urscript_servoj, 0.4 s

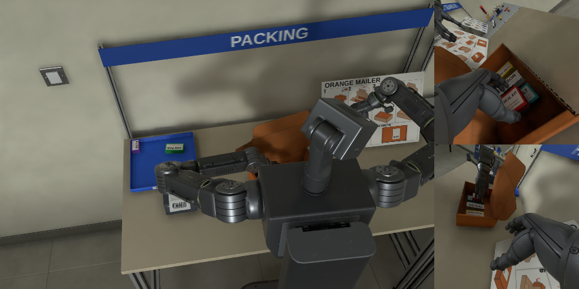R joints 68 66 -67 88 117 -77 -50, 484 -300 195, -20 7 -98, 33 94 0, 70, tips 12 -2 105, 18 80 105, 3 81 106, -10 81 103, -23 80 90. L joints 56 43 -88 124 52 -50 10, 356 15 60, 0 0 -100, -27 96 0, 55, tips 12 -5 105, 18 -73 106, 3 -73 105, -11 -73 102, -23 -73 92. Torso joints 766. Base. Camera -503 255 1327, 65 -2 -76, -9 -99 -5
servoj([1.1869, 1.1513, -1.1765, 1.5312, 2.0464, -1.3472, -0.8800]) # right
rq_move(34) # right
set_thumb([0.012, -0.002, 0.105]) # right
set_index([0.018, 0.080, 0.105]) # right
set_middle([0.003, 0.081, 0.106]) # right
set_ring([-0.010, 0.081, 0.103]) # right
set_little([-0.023, 0.080, 0.090]) # right
servoj([0.9786, 0.7432, -1.5349, 2.1644, 0.9001, -0.8718, 0.1712]) # left
rq_move(80) # left
set_thumb([0.012, -0.005, 0.105]) # left
set_index([0.018, -0.073, 0.106]) # left
set_middle([0.003, -0.073, 0.105]) # left
set_ring([-0.011, -0.073, 0.102]) # left
set_little([-0.023, -0.073, 0.092]) # left
set_torso([0.766])
set_base([0.000, 0.000, 0.0000])

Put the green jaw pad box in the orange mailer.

servoj([1.1871, 1.1524, -1.1764, 1.5335, 2.0461, -1.3466, -0.8790]) # right
set_middle([0.003, 0.080, 0.106]) # right
set_little([-0.023, 0.081, 0.089]) # right
servoj([1.0519, 1.1074, -1.4813, 2.3629, 1.1665, -0.8271, -0.0454]) # left
rq_move(81) # left
set_thumb([0.012, -0.006, 0.105]) # left
set_ring([-0.011, -0.074, 0.102]) # left
set_little([-0.023, -0.076, 0.092]) # left
set_base([0.000, 0.000, -0.0002])
